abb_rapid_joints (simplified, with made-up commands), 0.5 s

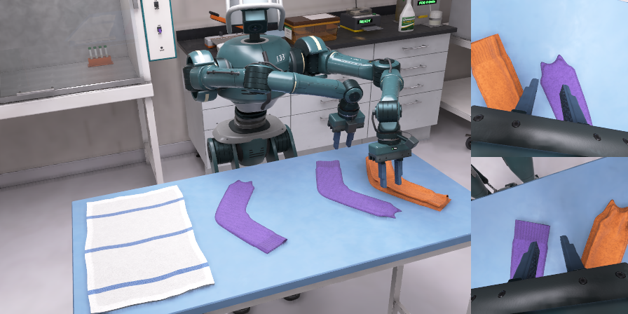R joints 102 -22 -107 63 -58 78 81, 345 195 924, -20 1 -98, 5 100 0, 36. L joints 92 27 -96 63 -94 76 -146, 634 194 928, 21 0 -98, -4 -100 -1, 37. Torso joints 366. Base. Camera 1661 -567 1648, -86 25 -45, 30 95 -5
T_ROB_R: MoveAbsJ [101.9,-22.3,-107.1,63.4,-58.2,77.5,81.5], v10, fine, tool0;
T_ROB_R: g_MoveTo 36.2;
T_ROB_L: MoveAbsJ [91.8,27.3,-95.6,63.3,-93.7,76.5,-145.5], v10, fine, tool0;
T_ROB_L: g_MoveTo 36.8;
Set_torso [366.0];
Set_base [0.0,0.0,0.0];

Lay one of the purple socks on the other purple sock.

T_ROB_R: MoveAbsJ [95.8,-20.8,-112.1,65.0,-62.2,73.1,76.3], v150, fine, tool0;
T_ROB_L: MoveAbsJ [86.1,25.2,-97.2,58.5,-96.3,71.0,-142.5], v150, fine, tool0;
Set_base [0.0,-0.1,0.0];
